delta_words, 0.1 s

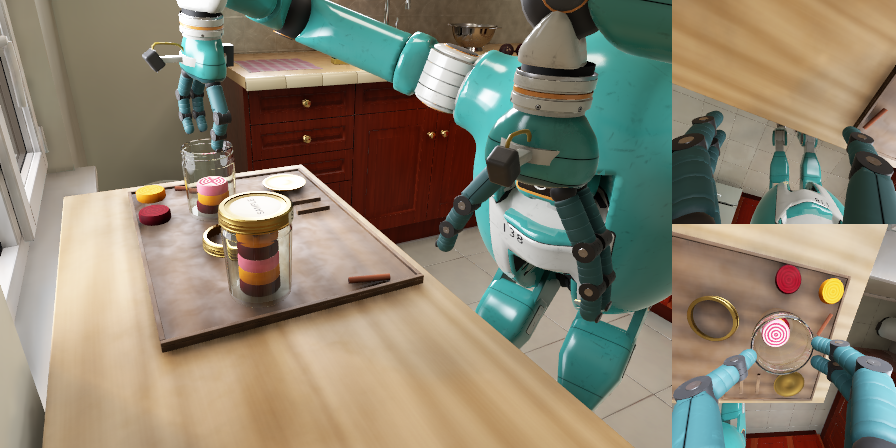R -202 214 746, -9 99 12, -61 -15 78, 60, tips 0 -39 145, 12 38 146, -12 38 146. L 171 233 386, 0 100 0, -71 0 71, 126, tips 0 75 145, 12 -74 147, -12 -74 147. Base. Camera 363, 1 45 89, 100 -2 0

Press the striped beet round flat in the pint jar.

R up 1 open 3t500496500i500505500m500505500 B500500500
